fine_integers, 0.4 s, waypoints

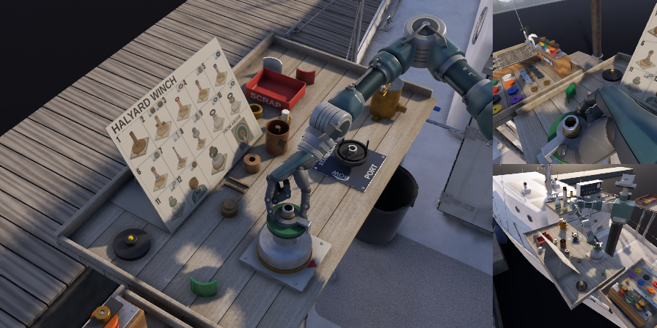R 534 -74 142, -9 70 -70, 99 14 2, 29, tips 17 16 124, 15 75 125, 7 45 62, -10 43 56, -22 42 51. Base. Camera 584 729 1094, 3 -70 -71, -100 -6 1
53358,-7400,14165,-16094,-18749,-6937,2935,1713,1566,12431,1457,7524,12497,668,4477,6247,-1004,4250,5591,-2201,4225,5080,0,0,0

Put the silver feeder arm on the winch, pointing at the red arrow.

53289,-7379,13643,-16044,-18847,-6836,2985,1730,1456,12430,1481,7638,12506,666,4479,6238,-1047,4239,5590,-2165,4226,5066,6,11,2
